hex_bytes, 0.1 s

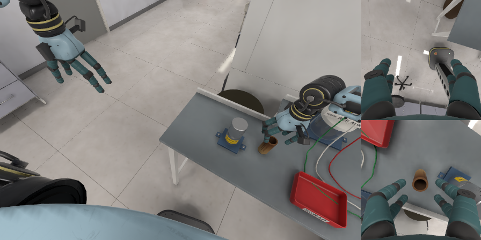R 343 496 278, 0 100 0, -100 0 10, 56, tips 19 -36 131, 19 36 131, -19 36 131, -19 -36 131. L -276 300 352, 0 100 0, 96 0 -29, 112, tips 19 66 131, 19 -66 131, -19 -66 131, -19 66 131. Base. Camera 616, 0 82 58, 100 0 0

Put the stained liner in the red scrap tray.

7FF80086580080080095E800800800800800800800800800800800800800800800800800800000800800800800800800800800800800800800800800800
